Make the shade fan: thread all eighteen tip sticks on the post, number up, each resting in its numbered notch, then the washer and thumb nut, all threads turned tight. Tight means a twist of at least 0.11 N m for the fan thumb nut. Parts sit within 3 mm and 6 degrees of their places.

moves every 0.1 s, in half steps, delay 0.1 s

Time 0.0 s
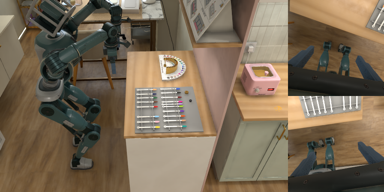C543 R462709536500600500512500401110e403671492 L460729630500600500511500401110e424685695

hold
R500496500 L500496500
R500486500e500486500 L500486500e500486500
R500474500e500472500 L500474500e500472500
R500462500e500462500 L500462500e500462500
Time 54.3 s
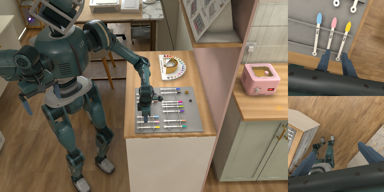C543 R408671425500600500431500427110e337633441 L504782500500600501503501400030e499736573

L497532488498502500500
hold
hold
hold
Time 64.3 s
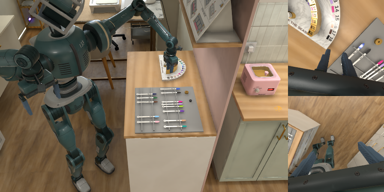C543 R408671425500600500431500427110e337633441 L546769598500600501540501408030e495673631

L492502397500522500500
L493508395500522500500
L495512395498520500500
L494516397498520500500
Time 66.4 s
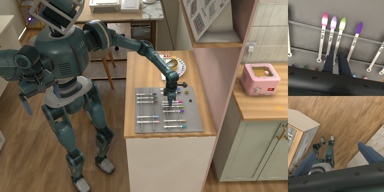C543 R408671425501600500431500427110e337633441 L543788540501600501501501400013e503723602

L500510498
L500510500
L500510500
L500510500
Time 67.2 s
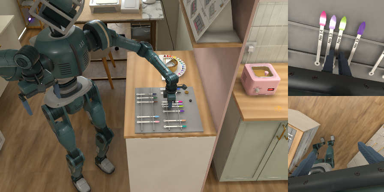C543 R408671425501600500431500427110e337633441 L543791540501600501501501400013e503725601

L500504500
L500504500
hold
hold
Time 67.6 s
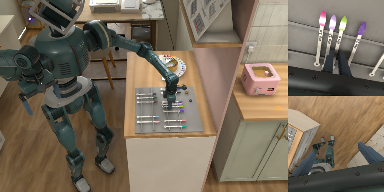C543 R408671425501600500431500427110e337633441 L543792540501600501501501400013e502725601

hold
L500500500498500500487
hold
L500500500500500500500
hold
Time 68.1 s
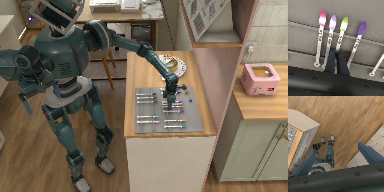C543 R408671425501600500431500427110e337633441 L543792540501600500501500400007e502725602

hold
hold
L501482506
L501464514500498500500
L503452534500494500500
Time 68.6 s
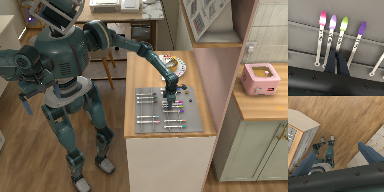C543 R409671425500600500431500427110e337633441 L543789541501600500501500400007e503723604

L504448559500490500500
L506450579500488500500
L507456593500486502500
L508464599500484502500
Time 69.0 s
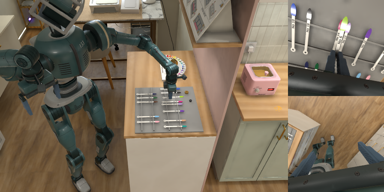C543 R408671425501600500431500427110e337633441 L544779555501600500508500400007e501711618

L508472601500482500500
L508478603500482500500
L508482601500484500500
L508486601502484500500e490384515
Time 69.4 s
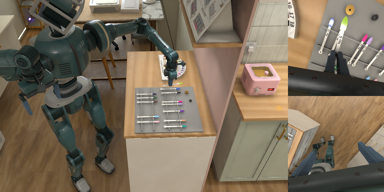C543 R408671425501600500431500427110e337633441 L545773577501600500521500402007e498687629

L509488605502484500500
L509492605500484500500
L507496605500482500500
L507498605500482500500
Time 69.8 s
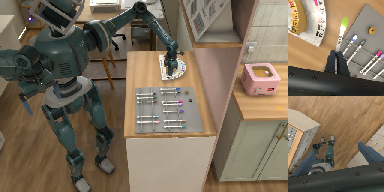C543 R408671425501600500431500427110e337633441 L547771600501600501533501406007e495669630

L507500605500484502500
L508502603500484502500
L508502603500484500500
L507504605500484500500
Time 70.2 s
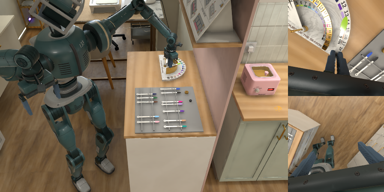C543 R408671425501600500431500427110e337633441 L549770623500600500545500411007e493666631

L508504603502484500500
L506506595502484500500
L506506583500486500500
L504506561500490500500
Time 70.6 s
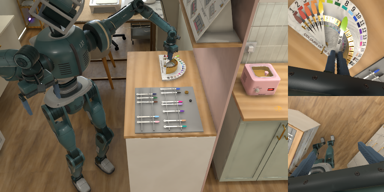C543 R408671425501600500431500427110e337633441 L550771645500600501556501417007e492671633

L502504538502494500500
L502504520
L501502508
hold
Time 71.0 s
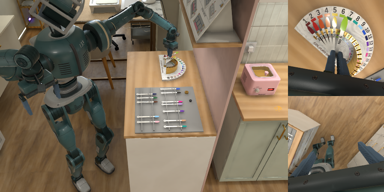C543 R408671425501600500431500427110e337633441 L551772653500600501559501419007e493674633

hold
L500502500
L500504500500498500500
L500506500
L500508500
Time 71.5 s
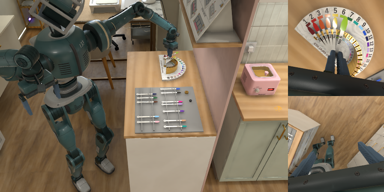C543 R408671425501600500431500427110e337633441 L551773653500600501560501420007e493674633

L500512500
L500516500
L500520500
L500522500
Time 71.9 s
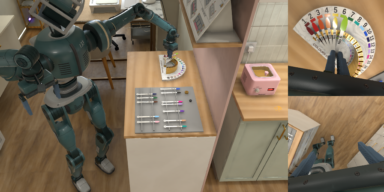C543 R408671425501600500431500427110e337633441 L551776653500600501560501420007e494677633

L500524500
L500530500
L502524500
L500516500
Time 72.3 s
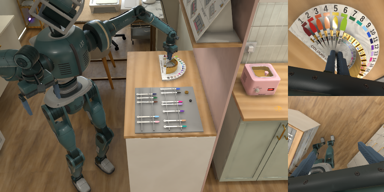C543 R409671425500600500431500427110e337633441 L551781653500600501560501420007e495681632

L500512500
L500512500
L500508500
L500504500500500500510
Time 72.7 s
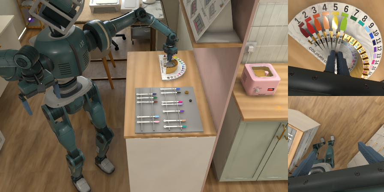C543 R408671425501600500431500427110e337633441 L551784653500600501560501420007e495683632

L500502500500500500507
hold
hold
L500500500
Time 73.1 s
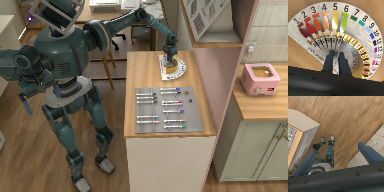C543 R408671425501600500431500427110e337633441 L551784653500600501560501420014e495683632

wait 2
L500482500500500500516
L498462498500502500500
L491442485500504500500
L483436466500506500500
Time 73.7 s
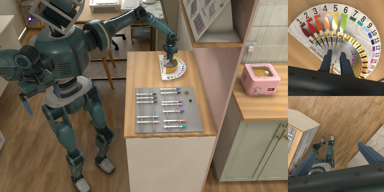C543 R409671425500600500431500427110e337633441 L550779653500600501559501419030e494676633

L470450443500510500500
L458472419500516500500
L453488409500518500500
L451498407498518502500
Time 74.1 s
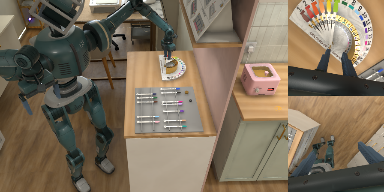C543 R408671425500600500431500427110e337633441 L543769638501600502551501414030e489660632

L449502406498518502500e500460480
L451500407500518500500
L451500407500518500500
L451500407498518500500
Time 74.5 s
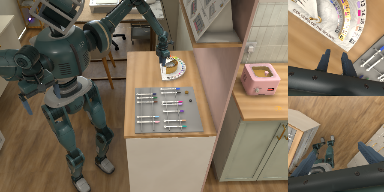C543 R408671425500600500431500427110e337633441 L532769618501600501539501408030e490652627

L451502407498518502500
L453502409500518502500
L451506409500518500500e528490459
L451508407500518500500e533498457
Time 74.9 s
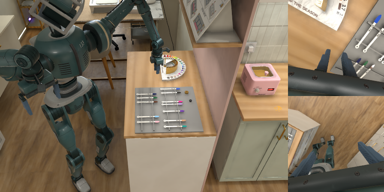C543 R408671425500600500431500427110e337633441 L522770597500600501525501403030e495649619

L451514407500518500500
L453520409498518500500
L453528411498516500500
L456534415500516500500e534588505
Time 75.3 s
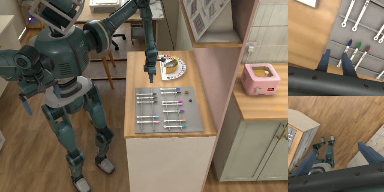C543 R408671425500600500431500427110e337633441 L511773576500600501511501401030e503657615

L467536432500512500500e528588501
L477538447498508500500e531556473
L484538462498508500500e533528451
L489534475e527516456
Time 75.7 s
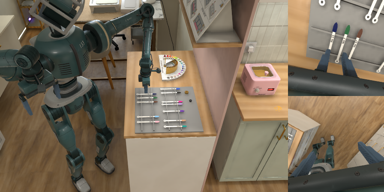C543 R408671425501600500431500427110e337633441 L504782563500600501502501400030e510671610

L493524487498502500500
L498512496
hold
hold
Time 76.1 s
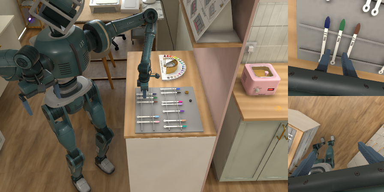C543 R408671425501600500431500427110e337633441 L503786560501600500501500400030e512672606

hold
L498508502500500502490
L496516502
L496520502
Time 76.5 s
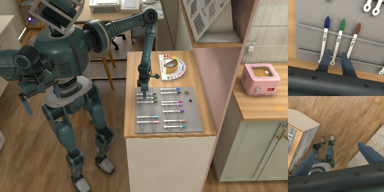C543 R408671425501600500431500427110e337633441 L502788560500600500501500400020e512673606

L498520500
L500518500500502500500e508504479
L500512500e509494473
L500506500e506492477
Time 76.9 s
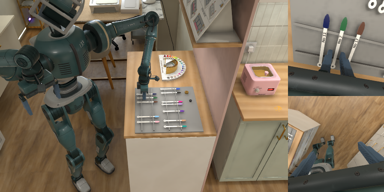C543 R408671425500600500431500427110e337633441 L502792560499600500500500400020e514674601

Le504494484
hold
hold
L500502500500500500480
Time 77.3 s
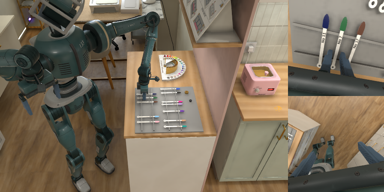C543 R408671425501600500431500427110e337633441 L502792560500600500500500400020e514673599

hold
L500500500
hold
hold
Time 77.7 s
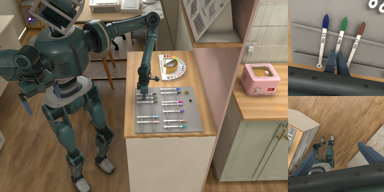C543 R408671425501600500431500427110e337633441 L502792560500600500500500400007e515674599

hold
L502484504500498500500
L507466513
L517452532500496500500e476450540
L527444551500492500500e465434543
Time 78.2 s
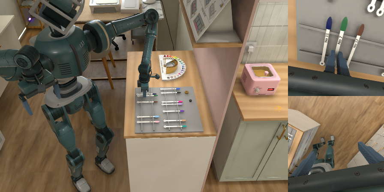C543 R408671425500600500431500427110e337633441 L504785564500600500502500400007e511668605

L535450568500490500500e463424528
L544458581502490500500
L551464590502488500500
L551470592502486500500
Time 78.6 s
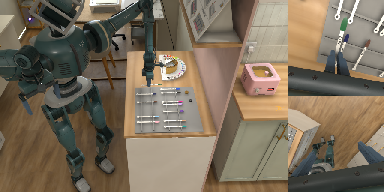C543 R408671425501600500431500427110e337633441 L513775581500600500510500401007e503651609

L553476594502486500500
L553482594500486500500
L549488591500488500500
L549492593502488500500
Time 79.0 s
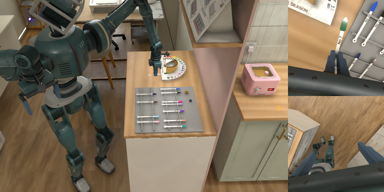C543 R408671425501600500431500427110e337633441 L525771601500600500521500402007e495650620

L549494593502488500500
L551496594500486500500
L553500594500486500500
L551502594502488500500
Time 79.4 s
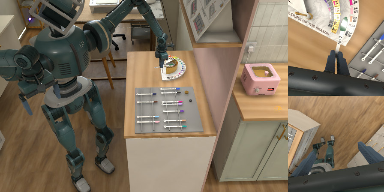C543 R408671425501600500431500427110e337633441 L536770622500600500531500405007e491656629

L551502594502488500500
L551502592502486498500
L547504587502486498500
L542506577500488498500
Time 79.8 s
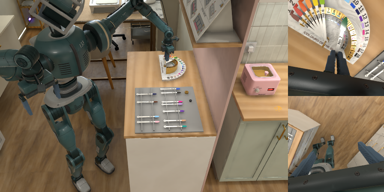C543 R408671425501600500431500427110e337633441 L546771642500600501541501409007e491666632

L533506556500492500500
L520504536502496500500
L510504519
L503502508
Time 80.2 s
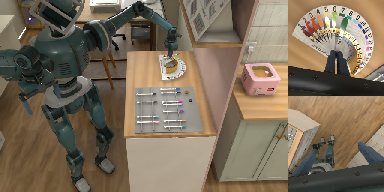C543 R408671425501600500431500427110e337633441 L551772651500600501544501410007e493673633

L502500502
hold
L500502500500498500500
L500500500
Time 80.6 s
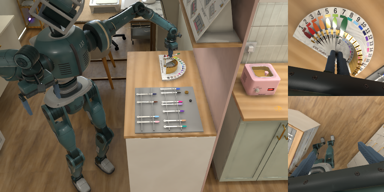C543 R408671425501600500431500427110e337633441 L551772652500600501545501410007e493674633

L500500500
hold
L500502500
L500504500
L500506500
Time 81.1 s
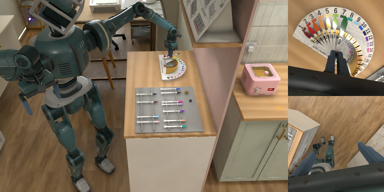C543 R408671425500600500431500427110e337633441 L551773652500600501545501411007e493674633

L500508500
L500512500
L500514500
L500518500
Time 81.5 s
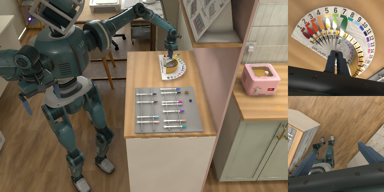C543 R408671425500600500431500427110e337633441 L552775652500600501545501411007e494676633

L500520500
L500522500
L500522500
L500522500
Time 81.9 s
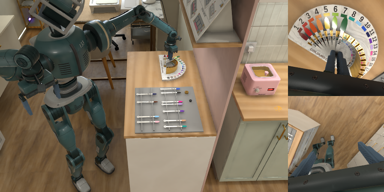C543 R408671425501600500431500427110e337633441 L552780652500600501545501411007e495680632

L500518500
L500512500
L500510500
L500508500
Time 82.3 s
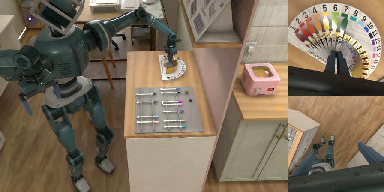C543 R408671425501600500431500427110e337633441 L552783652500600501545501411007e495682632

L500506500500500500510
L500502500500500500507
hold
hold
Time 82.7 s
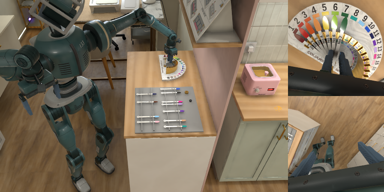C543 R408671425501600500431500427110e337633441 L551784652500600501545501411014e496683632

hold
hold
L499484492500502500516
L498468480
L497458453500504500500
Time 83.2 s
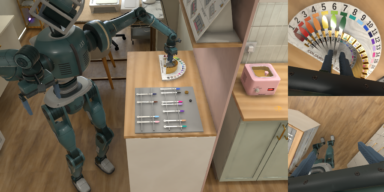C543 R409671425500600500431500427110e337633441 L551780650500600501544501410027e495679632

L496460425500506500500
L495466407500508500500e497452494
L494474397500508500500
L493482393500508500500
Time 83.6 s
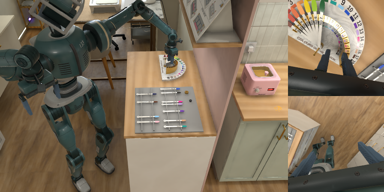C543 R408671425500600500431500427110e337633441 L550773630500600502539501408030e494669631

L493488393498510500500
L493494393498510500500
L493498391500508500500
L493500389500508500500
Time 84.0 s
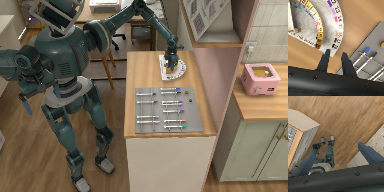C543 R408671425500600500431500427110e337633441 L549771606501600501532501405030e495669630

L493502391500510502500
L493502391500510502500
L493502393498508500500
L493500391498508500500
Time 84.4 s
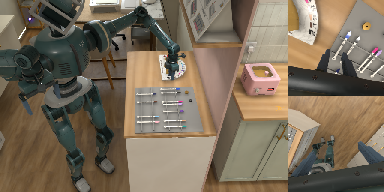C543 R408671425500600500431500427110e337633441 L548771582500600501526501403030e498686629

L495500391500510500500
L495500391500510500500
L493500391500510500500
L491500391500510500500
